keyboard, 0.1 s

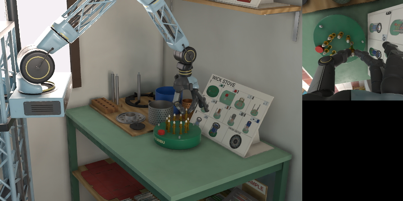R 172 770 1974, 6 100 2, 93 -6 35, 5, tips 0 -15 175, 30 95 176, 0 13 177, -30 95 176. Base. Camera 1717, 0 34 94, 100 -1 0

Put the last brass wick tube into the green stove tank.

> f9 x5
